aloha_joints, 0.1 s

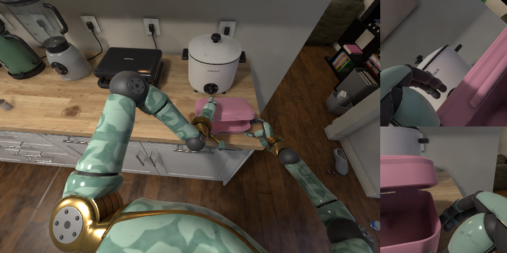R joints 50 35 113 76 48 15 -112, 543 -70 30, 21 74 -64, 98 -14 16, 42, tips 12 12 105, 18 67 105, 4 66 105. L joints 114 14 38 117 20 80 -41, 493 91 113, 57 6 -82, -81 -7 -58, 66, tips 13 0 104, 18 -79 105, 4 -78 105. Torso joints 762. Camera 123 25 580, 51 21 -84, 38 -93 0
[1.981, 0.240, 0.672, 2.042, 0.346, 1.400, -0.716, 0.82, 0.013, 0.000, 0.104, 0.018, -0.079, 0.105, 0.004, -0.078, 0.105, 0.872, 0.612, 1.969, 1.318, 0.838, 0.255, -1.960, 0.52, 0.012, 0.012, 0.105, 0.018, 0.067, 0.105, 0.004, 0.066, 0.105, 0.762]

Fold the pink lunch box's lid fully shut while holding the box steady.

[1.887, 0.204, 0.618, 2.067, 0.202, 1.500, -0.638, 0.82, 0.013, 0.000, 0.105, 0.018, -0.079, 0.106, 0.004, -0.078, 0.105, 0.871, 0.607, 1.972, 1.317, 0.831, 0.257, -1.957, 0.52, 0.012, 0.012, 0.105, 0.018, 0.067, 0.105, 0.004, 0.066, 0.105, 0.762]
